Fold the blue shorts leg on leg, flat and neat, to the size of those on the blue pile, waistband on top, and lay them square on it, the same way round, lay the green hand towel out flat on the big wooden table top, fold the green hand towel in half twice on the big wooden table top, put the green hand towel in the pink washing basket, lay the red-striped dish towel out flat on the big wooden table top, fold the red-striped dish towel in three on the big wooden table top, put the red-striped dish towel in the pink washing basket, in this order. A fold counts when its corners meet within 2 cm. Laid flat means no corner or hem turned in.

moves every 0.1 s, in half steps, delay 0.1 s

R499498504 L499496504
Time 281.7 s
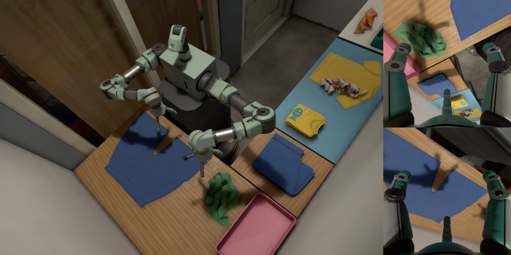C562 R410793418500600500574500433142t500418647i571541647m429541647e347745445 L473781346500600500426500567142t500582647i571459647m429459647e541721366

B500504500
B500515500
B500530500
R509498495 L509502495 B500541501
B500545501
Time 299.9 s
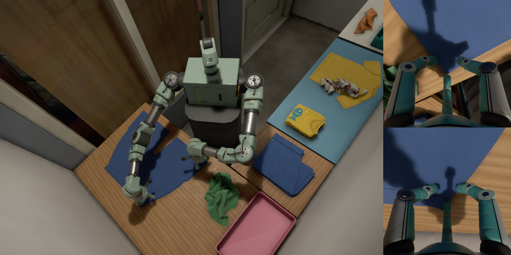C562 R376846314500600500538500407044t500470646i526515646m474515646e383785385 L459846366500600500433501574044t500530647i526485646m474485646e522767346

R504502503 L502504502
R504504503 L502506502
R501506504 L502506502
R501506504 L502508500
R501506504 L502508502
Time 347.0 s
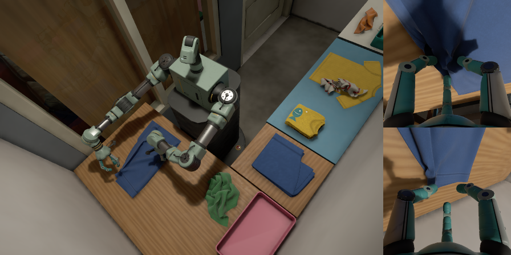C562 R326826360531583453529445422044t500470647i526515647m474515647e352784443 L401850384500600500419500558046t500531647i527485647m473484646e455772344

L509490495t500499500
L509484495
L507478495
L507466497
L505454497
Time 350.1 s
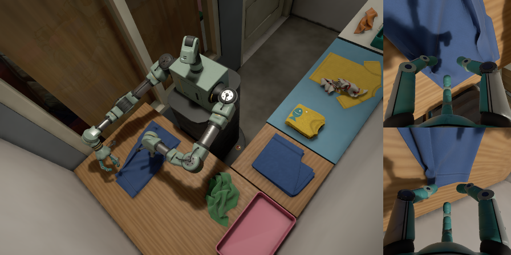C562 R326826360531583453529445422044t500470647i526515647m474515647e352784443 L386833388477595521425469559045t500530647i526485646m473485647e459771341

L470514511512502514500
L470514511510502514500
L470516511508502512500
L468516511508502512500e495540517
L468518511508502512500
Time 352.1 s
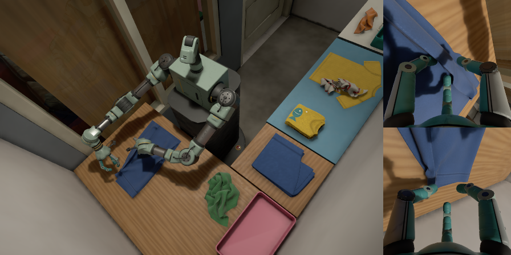C562 R326826360531583453529445422044t500470647i526515647m474515647e352784443 L355847403455579542441439553045t500530647i526485646m473485647e449794359

L475498530
L475496530
L474496532
L474496532
L477496531
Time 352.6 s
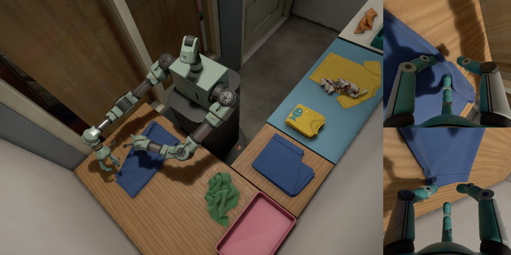C562 R326826360531583453529445422044t500470647i526515647m474515647e352784443 L349847410455579542441439553045t500530647i526484646m474485647e443793365

L479498527
L485498520
L491498517
L496496510
hold
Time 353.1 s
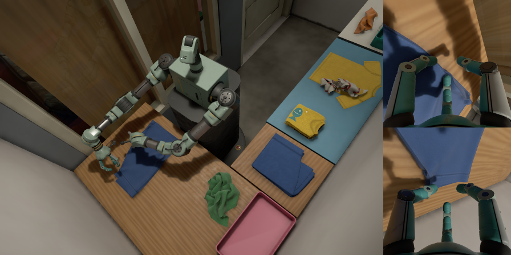C562 R326826360531583453529445422044t500470647i526515647m474515647e352784443 L345847414455579542441439553045t500530647i526484646m474485647e439792370

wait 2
L507494505
L511492510
L517490519
L522488526
L527488533500500502500
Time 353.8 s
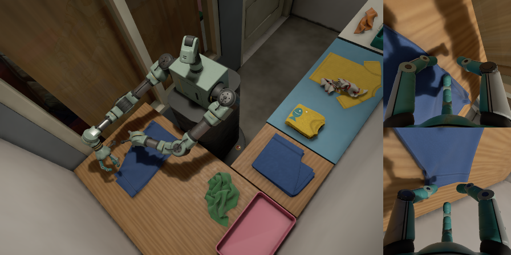C562 R326826360531583453529445422044t500470647i526515647m474515647e352784443 L346847416455579542441439553045t500530647i526484646m474485647e440793369

L528488537
L528492539
L528496541
L529498543
L527498543
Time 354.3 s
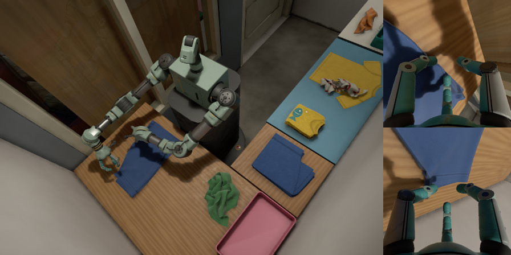C562 R326826360531583453529445422044t500470647i526515647m474515647e352784443 L351845424454579541442438553045t500530647i526484646m474485647e441794368

L527496543
L525498545
L525498545
L525498545
L525498545e497514516
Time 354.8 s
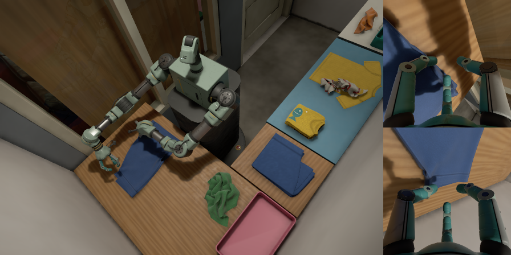C562 R326826360531583453529445422044t500470647i526515647m474515647e352783443 L356846434454579541442438553045t500530647i526484646m474485647e441796370

L525500545e497516518
L523500546e497516520
L523500546
L523500546
L521500546
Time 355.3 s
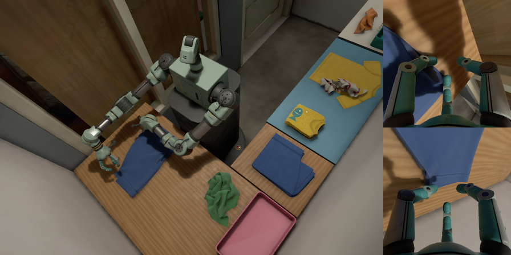C562 R326826360531583453529445422044t500470647i526515647m474515647e352784443 L361846444454579542442438553045t500530647i526484646m474485647e441799374

L518498548
L514498551
L510496548
L508494538
L507480517
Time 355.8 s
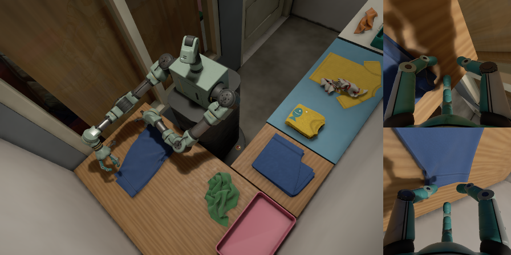C562 R326826360531583453529445422044t500470647i526515647m474515647e352784443 L364846454454579542442438553045t500530647i526484646m474485647e439800379

L507468497
L507456481498500500500
L509454473
L509458469496500497500
L511466469497500495500
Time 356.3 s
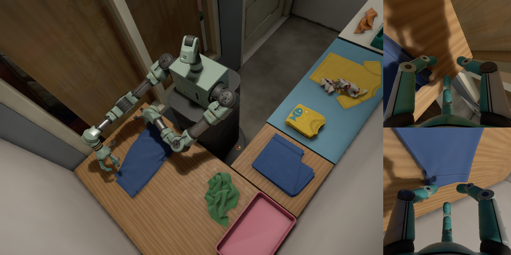C562 R326826359531583453529445422044t500470647i526515647m474515647e352783442 L365839452454579541442439553045t500530647i526484646m474485647e438795375

L514472468495498493500
L516476466495498493500
L517478462495498493500
L516480464495500493500
L515486474
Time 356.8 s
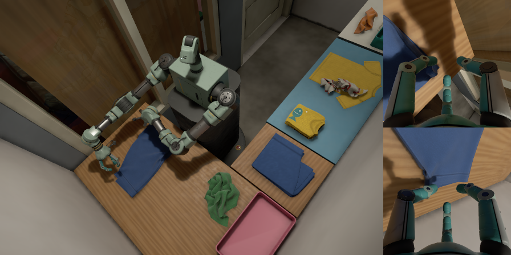C562 R326826360531583453529445422044t500470647i526515647m474515647e352784443 L367834445458582538438443554045t500530647i526484646m474485647e438789369

L508492487498500498500
hold
hold
L508492487498500498500
L515486472497498495500
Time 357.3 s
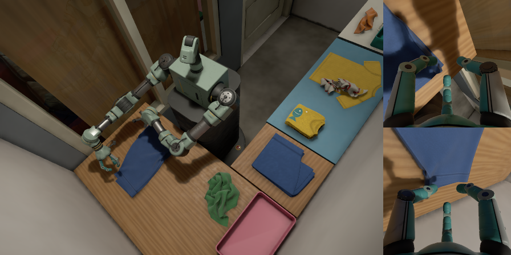C562 R326826360531583453529445422044t500470647i526515647m474515647e352784443 L368833442459584537437445555045t500530647i526484646m474485647e438788368

L519482459495498493500
L522482455495498493500
L524484453495498493500
L524484453495498493500
L524484453495498493500
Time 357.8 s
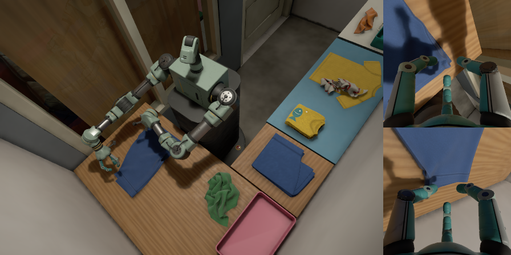C562 R326826359531583453529445422044t500470647i526515647m474515647e352784443 L373830432463587533433451556045t500530647i526484646m474485647e441783361

L522484453495500493500
L524484453495500493500
L522486453495498493500
L522486455495498493500
L522486455495498493500
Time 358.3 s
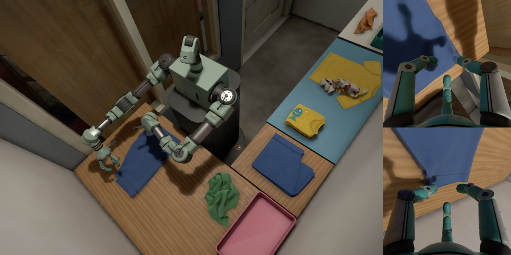C562 R326826360531583453529445422044t500470647i526515647m474515647e352784443 L377827422467590529430456557045t500530647i526484646m474485647e445778354

L521486457493500493500
L519484457493498493500
L519486457491498490500
L519486457491498490500
L519486457491500490500
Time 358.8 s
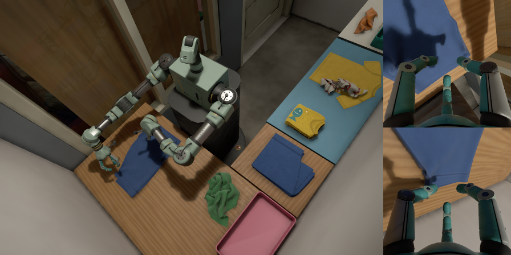C562 R326826360531583453529445422044t500470647i526515647m474515647e352784443 L381825412473593524427464558045t500530647i526484646m474485647e448771349

L518486456491500490500
L518486456491498490500
L518486456491498490500
L518486456493498491500e513482486
L519486457493500491500
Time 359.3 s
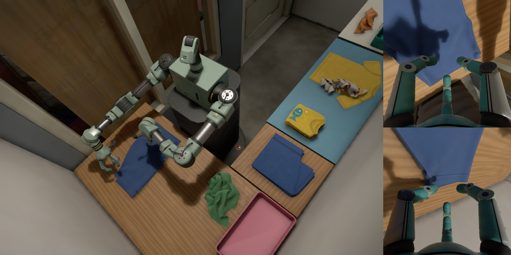C562 R326826360531583453529445422044t500470647i526515647m474515647e352784443 L385823402479596518424472559045t500530647i526484646m474485647e450765346

L518488456491500490500
L518488454491498490500
L518488456491498490500
L518488456491498490500
L518488456491500490500
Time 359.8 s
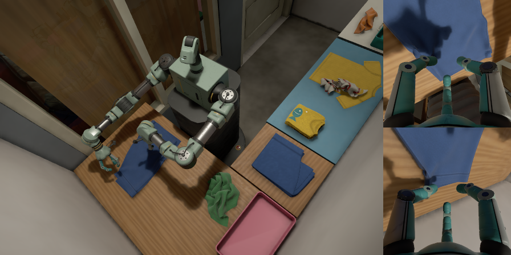C562 R326826360531583453529445422044t500470647i526515647m474515647e352784443 L388821392486598512422481560045t500530647i526484646m474485647e453760343

L518488456491498490500
L517490458491498490500
L514490464493498493500
L513492472495500495500
L510494479497500495500
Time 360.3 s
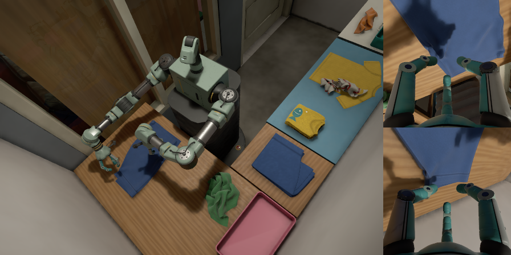C562 R326826360531583453529445422044t500470647i526515647m474515647e352784443 L391819384492599507421489560045t500530647i526484646m474485647e455756342

hold
hold
hold
hold
B497504499
B490514497
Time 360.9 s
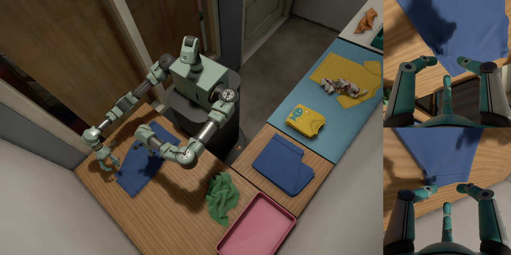C562 R326826360531583453529445422044t500470647i526515647m474515647e352784443 L392819382494600506421491560045t500530647i526484646m474485647e455754341

B481527495
B475536493
B473537493
B478530494
B487517496
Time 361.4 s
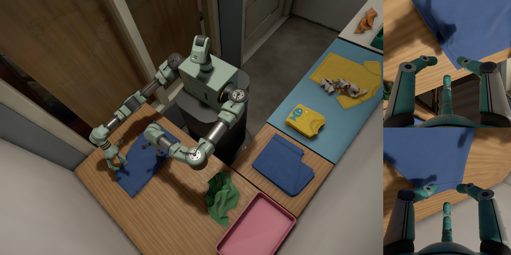C562 R344825360529583453528445421044t500470647i526515647m474515647e371784444 L410818381493600506422491562045t500530647i526484646m474485647e473754340

hold
hold
hold
hold
hold
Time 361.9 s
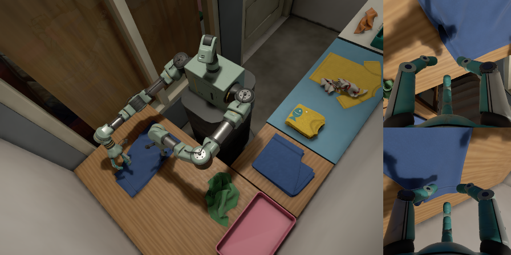C562 R343827361530583453527445421044t500470647i526515647m474515647e373784444 L409819382495600506422492562045t500530647i526484646m474485647e473754340

hold
hold
hold
hold
hold
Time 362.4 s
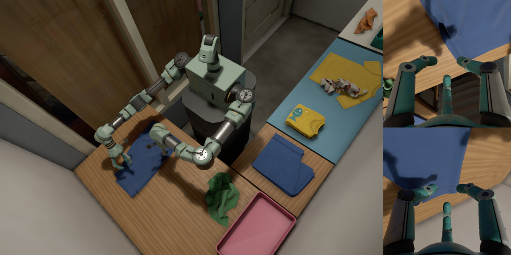C562 R345826361529583453527445421044t500470647i526515647m474515647e373784444 L411819382494600506422491562045t500530647i526484646m474485647e473754340

hold
R509494508501498504500 L501498496
R510494514505494509500 L495502491498500500500
R510496524510490514500 L486508486496500497500
R509496532513488518500 L481514483
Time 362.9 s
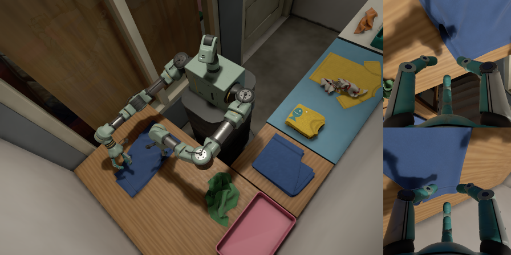C562 R345826362528584454530447421044t500470647i526515647m474515647e372785445 L410819381494600506422492562045t500530647i526484646m474485647e473754341

R511496540516484523500 L475520478495502495500
R514494547518482527500 L474526475495502495500
R517494554519480530500 L472530475493502495500
R517494556519480530500 L472532475494500497500
R517496558522478528500 L471536477494502497500
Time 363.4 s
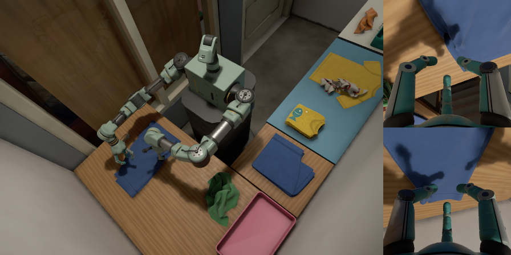C562 R347826372516594468549465420044t500470647i526515647m474515647e369787453 L404825376498600502423497563045t500530647i526484646m474485647e468756345

R516496560523478522500 L471540477
R516496560525476518500 L471546477498504500500
R516494562528476515500 L473550479498506500500
R514496559528476513500 L477550482
R513496555525478510500 L480546486500506500500
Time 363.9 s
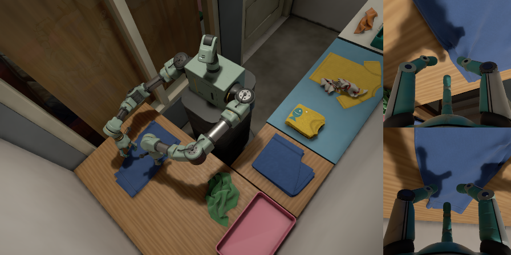C562 R350826386504599487566488426044t500470647i526515647m474515647e366785459 L398835371500600500424500565045t500530647i526484646m474485647e463762350

R511496544519484507500 L486538487500504502500
R511496532515488505500 L489528492500504502500
R507496519 L495516495
R505496509
hold
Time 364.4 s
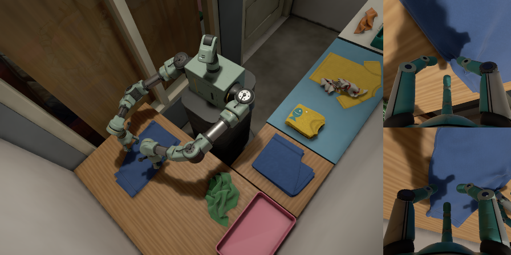C562 R351826394500600500574500433044t500470647i526515647m474515647e365782462 L394842368500600500426500567045t500530647i526484646m474485647e461766352

hold
L499506506
L496516510
L494524513
L494524511
L497516508
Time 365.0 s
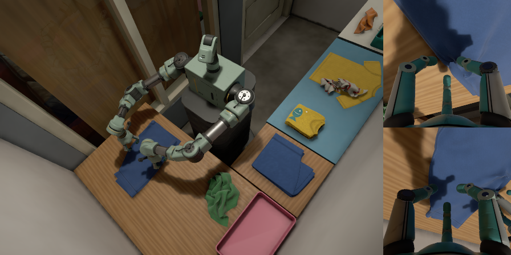C562 R351826394500600500574500433044t500470647i526515647m474515647e365782462 L393846370500600500426500567045t500530647i526484646m474485647e460769355

hold
hold
hold
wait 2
L502500500
hold
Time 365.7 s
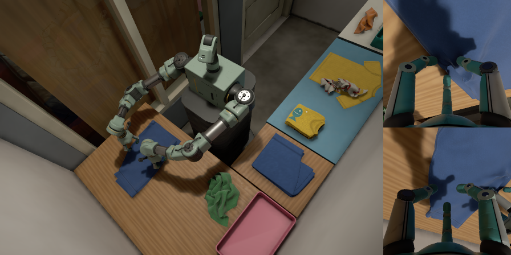C562 R351826394500600500574500433044t500470647i526515647m474515647e365782462 L392847370500600500426500567045t500530647i526484646m474485647e459770355

L504502503
L504504501
L504506501
L504506501
L502504500
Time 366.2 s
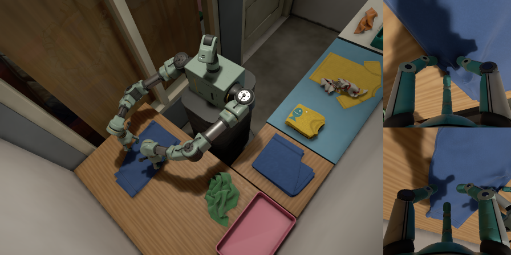C562 R351826394500600500574500433044t500470647i526515647m474515647e365782462 L392849371500600500426500567045t500530647i526484646m474485647e459771356

L502504500
L502504500
L504506501
L504506501
L504506501
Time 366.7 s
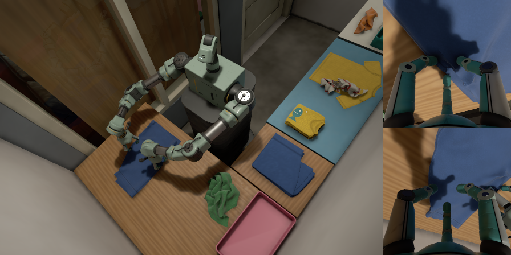C562 R351826394500600500574500433044t500470647i526515647m474515647e365782462 L392851370500600500426500567045t500530647i526484646m474485647e459772356

L504504501
L504506501
L504506501
L504506501
L504496501
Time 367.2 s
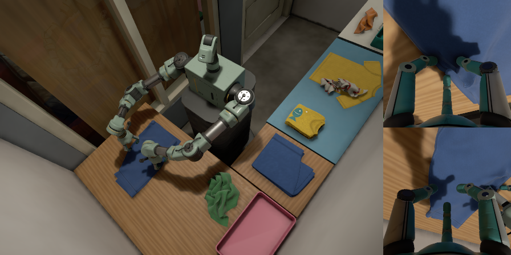C562 R351826394500600500574500433044t500470647i526515647m474515647e365782462 L392852370499600500426500567045t500530646i526485646m474484647e459772357

hold
Lm500501500
Li500501501
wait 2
Lt500501501
L504500501
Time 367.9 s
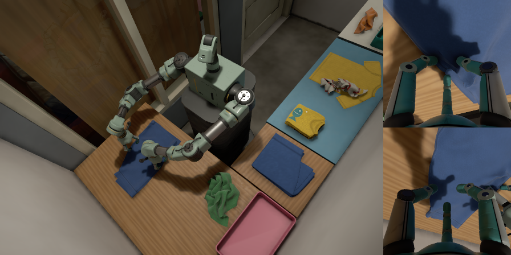C562 R351826394500600500574500433044t500470647i526515647m474515647e365782462 L392851370500600500426500567044t500530647i526485647m474485647e459772356

L504502501
hold
Li499500499
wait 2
Lt500494500i496502500m504502500
L504502503
Lt500494499m504502500
Lt500493499i495503500m505503500
Lm505503500
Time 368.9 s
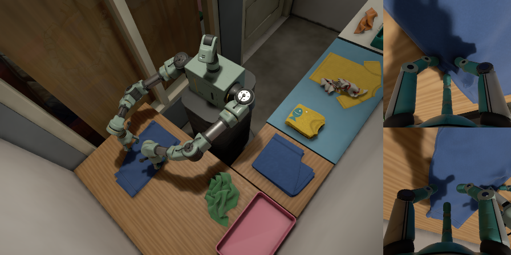C562 R351826394500600500574500433044t500470647i526515647m474515647e365782462 L392852371499600500426500567036t500525647i524486647m477487647e459772356

Lt500495500i495503500m505503500
Lt500495500i495503500m505503500
L506504501t500495500i494503500m505503500
Lt500494500m505503500
L506502501t500494500i494504499m505503500
